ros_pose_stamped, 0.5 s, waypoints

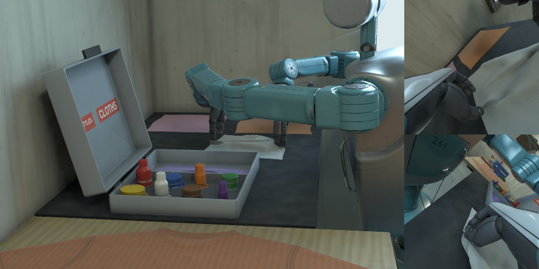R 421 -131 24, 0 0 -100, -13 99 0, 0, tips 17 44 122, 22 55 124, 4 54 123. L 630 -119 36, 0 0 -100, -13 99 0, 40, tips 15 -20 124, 21 -74 125, 4 -74 125. Base. Camera -146 1637 540, 41 -88 -25, -91 -42 -3
right_pose: {position: {x: 0.4209, y: -0.1309, z: 0.0239}, orientation: {x: 0.064, y: -0.998, z: 0.001, w: 0.001}}
right_gripper: {position: 0.0000}
right_thumb: {thumb_x: 0.0167, thumb_y: 0.0438, thumb_z: 0.1220}
right_index: {index_x: 0.0217, index_y: 0.0555, index_z: 0.1243}
right_middle: {middle_x: 0.0044, middle_y: 0.0538, middle_z: 0.1233}
left_pose: {position: {x: 0.6304, y: -0.1195, z: 0.0355}, orientation: {x: -0.064, y: 0.998, z: 0.000, w: 0.002}}
left_gripper: {position: 0.0396}
left_thumb: {thumb_x: 0.0151, thumb_y: -0.0195, thumb_z: 0.1241}
left_index: {index_x: 0.0211, index_y: -0.0743, index_z: 0.1253}
left_middle: {middle_x: 0.0043, middle_y: -0.0739, middle_z: 0.1250}
base: {forward: 0.0000, left: 0.0000, turn_left: 0.000}

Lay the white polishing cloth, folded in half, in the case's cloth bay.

right_pose: {position: {x: 0.4209, y: -0.1310, z: 0.0238}, orientation: {x: 0.064, y: -0.998, z: 0.001, w: 0.001}}
right_thumb: {thumb_x: 0.0172, thumb_y: 0.0552, thumb_z: 0.1170}
right_index: {index_x: 0.0201, index_y: 0.0459, index_z: 0.1203}
right_middle: {middle_x: 0.0046, middle_y: 0.0516, middle_z: 0.1223}
left_pose: {position: {x: 0.6310, y: -0.1204, z: 0.0301}, orientation: {x: -0.064, y: 0.998, z: 0.000, w: 0.001}}
left_thumb: {thumb_x: 0.0149, thumb_y: -0.0187, thumb_z: 0.1242}
left_index: {index_x: 0.0211, index_y: -0.0747, index_z: 0.1253}
left_middle: {middle_x: 0.0043, middle_y: -0.0737, middle_z: 0.1253}
base: {forward: 0.0000, left: 0.0001, turn_left: 0.000}
